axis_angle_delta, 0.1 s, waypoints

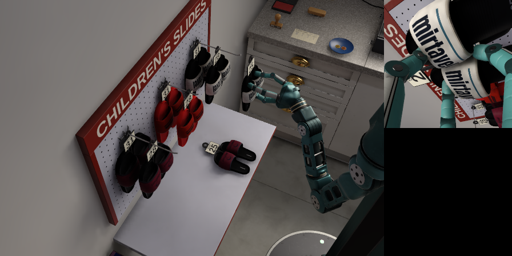R 313 -444 375, 84 -54 7, 49 70 -52, 60, tips 0 -35 161, 38 22 154, -31 18 160. Camera 637 563 1444, -6 -61 -79, -99 10 -1

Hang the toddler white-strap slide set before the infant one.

position: 2.5 -1.2 0.6; rotation: -0.46 -0.87 -0.16 3.9; gripper: 4.5; thumb: 0.0 0.9 -0.1; index: -1.8 -1.1 -0.5; middle: 0.6 -0.4 -0.1
